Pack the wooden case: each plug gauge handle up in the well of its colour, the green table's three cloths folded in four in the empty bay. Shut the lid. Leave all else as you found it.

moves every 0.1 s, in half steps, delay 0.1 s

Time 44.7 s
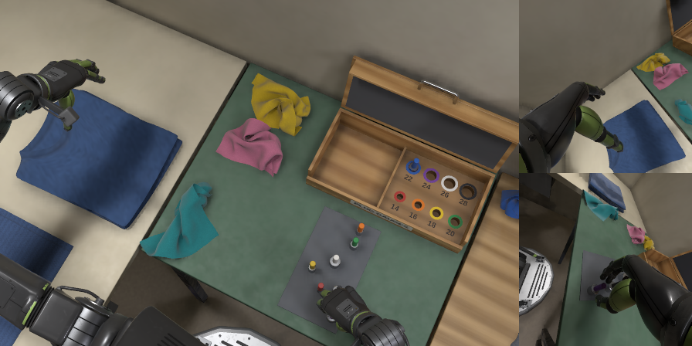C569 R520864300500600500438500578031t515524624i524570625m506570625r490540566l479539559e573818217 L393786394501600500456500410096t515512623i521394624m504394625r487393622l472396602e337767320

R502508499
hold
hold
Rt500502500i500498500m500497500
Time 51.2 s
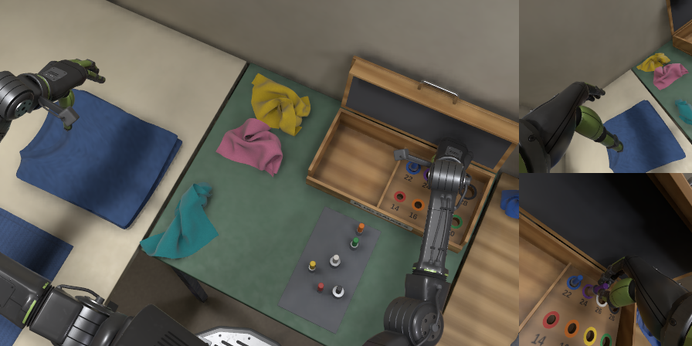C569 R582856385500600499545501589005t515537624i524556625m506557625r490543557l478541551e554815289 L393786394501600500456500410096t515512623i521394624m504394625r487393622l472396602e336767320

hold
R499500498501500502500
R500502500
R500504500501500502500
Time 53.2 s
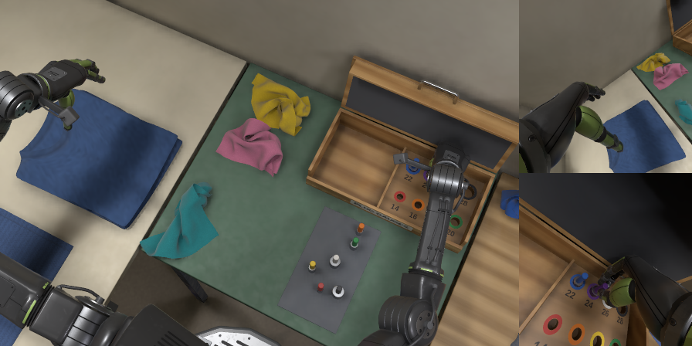C569 R582863386498600501545500589005t515537624i524556626m506556625r490543557l478542552e552817290 L393786395501600500456500410096t515512623i521394624m504394625r487393622l472396602e336767320

R501508497t500504499i500498499l501500500
R501496497t500504499m500499500r500499501l501499501
hold
Rr500499502
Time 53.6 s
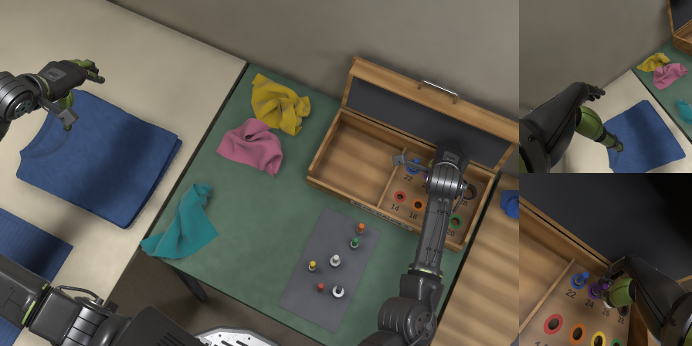C569 R582864385498600501545500589005t515536624i524556625m506555625r490543557l478542552e552818290 L393786394501600500456500410096t515512623i521394624m504394625r487393622l472396602e337767320

Rl500500501
hold
hold
Rt500502499i500499499m500499499
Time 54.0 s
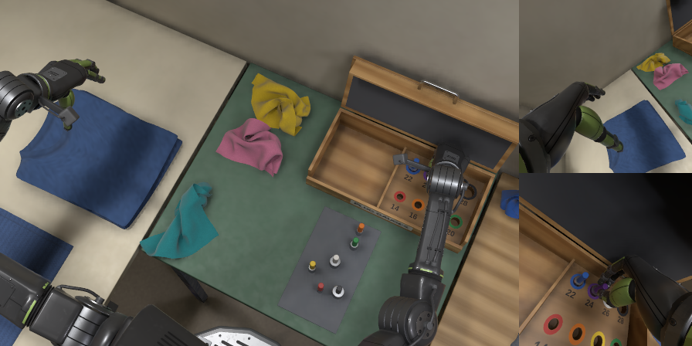C569 R582864386498600501545500589005t515536624i524556625m506556626r490542559l478541553e552818290 L393786395501600500456500410096t515512623i521394624m504394625r487393622l472396602e337767320

R501498497t500499500i500499500m500499500
Rt500498500i500502500m500502500
Rt500496500i500505500m500505500
Rt500495500i500507500m500508500r500499502l500499501
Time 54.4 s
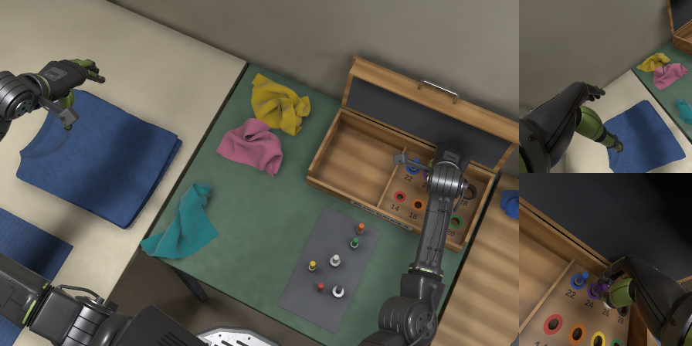C569 R582864386498600501545500589007t516534625i524556625m506555626r490542559l478541553e552818290 L393786395501600500456500410096t515512623i521394624m504394625r487393622l472396602e336767320

Rm500510500r500500502l501498503
Rt500499500i499503500m500511501r500500502
Ri499500500m501511502r500500502l501499503
Rm501511503r500500502
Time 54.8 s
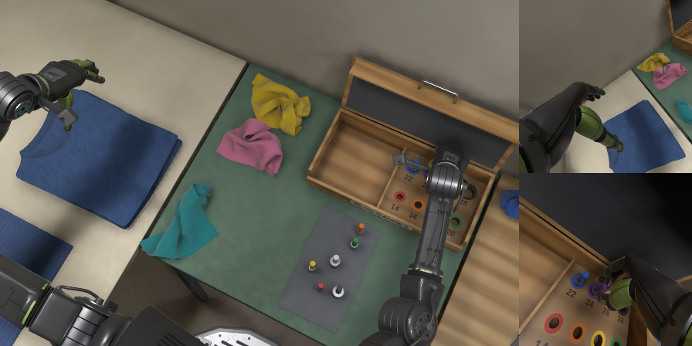C569 R582864385498600501545500589016t515529625i524563625m506557623r490542561l479539556e552818290 L393786394501600500456500410096t515512623i521394624m504394625r487393622l472396602e337767320

R503500498m501512503r500500502l500500502
Rm501513504r500500502l500500502
R502498499m501513504r500500502
Rm501513504l500500502
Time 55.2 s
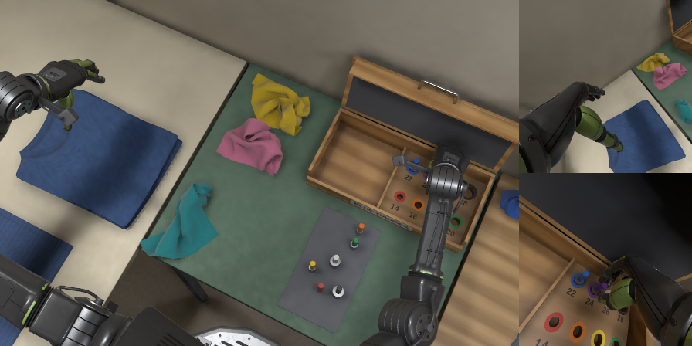C569 R582864385498600501545500589016t515530624i524562625m506559623r490542563l479539558e552818289 L393786394501600500456500410096t515512623i521394624m504394625r487393622l472396602e337767320

Rm501513503r500499501
Rm500513503r500499501
Rm500513503
Rm500514503r500499501
R503494501
R503482501
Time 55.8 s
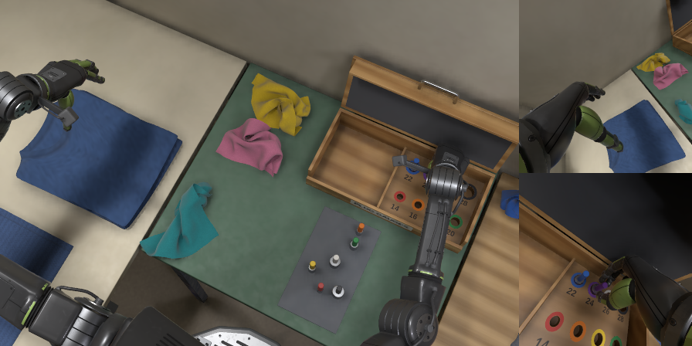C569 R582864385498600501545500589017t515530624i524562625m506561625r490540565l478539560e552818289 L393786394501600500456500410096t515512623i521394624m504394625r487393622l472396602e337767320

R503464501499498503500m501513503
R500446500
R499450498m501506502
R499472496m500501500
